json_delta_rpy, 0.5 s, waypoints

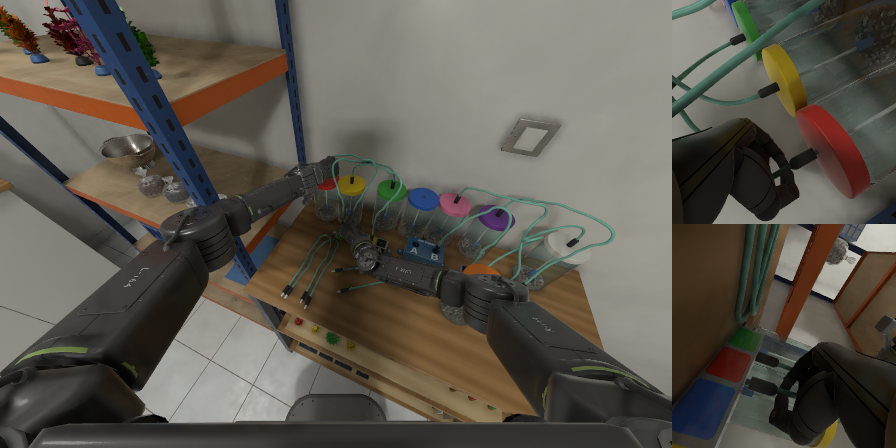R 656 -61 75, 91 -29 -31, 36 91 21, 0, tips 15 31 89, 16 45 91, 6 38 53, -8 36 47, -18 35 42. L 789 36 219, 90 25 -36, -25 97 4, 0, tips 16 -32 90, 16 -45 92, 5 -38 52, -8 -37 47, -19 -35 43. Base. Head 0 49. Camera 131 -1 672, 66 0 -75, 0 -100 0

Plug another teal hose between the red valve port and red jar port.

{"right": {"position": {"x": -2.4, "y": -4.1, "z": -21.8}, "rotation": {"roll": 0.0, "pitch": -0.1, "yaw": 0.0}, "thumb": {"thumb_x": 3.9, "thumb_y": 22.4, "thumb_z": -16.0}, "index": {"index_x": 6.1, "index_y": -22.6, "index_z": -19.3}, "middle": {"middle_x": 0.0, "middle_y": 0.0, "middle_z": -0.1}, "ring": {"ring_x": -0.1, "ring_y": 0.1, "ring_z": -0.2}, "little": {"little_x": 0.5, "little_y": -0.7, "little_z": 0.7}}, "left": {"position": {"x": 0.2, "y": 3.0, "z": -20.5}, "rotation": {"roll": 0.0, "pitch": -0.1, "yaw": 0.0}, "thumb": {"thumb_x": 4.2, "thumb_y": -25.9, "thumb_z": -22.0}, "index": {"index_x": 7.2, "index_y": 27.4, "index_z": -26.2}, "middle": {"middle_x": 0.0, "middle_y": 0.0, "middle_z": 0.1}, "ring": {"ring_x": -0.1, "ring_y": -0.8, "ring_z": -0.6}, "little": {"little_x": 0.4, "little_y": 0.1, "little_z": 0.1}}, "base": {"forward": -0.1, "left": -0.2, "turn_left": 0.0}, "head": {"pan": 0.1, "tilt": 0.0}}
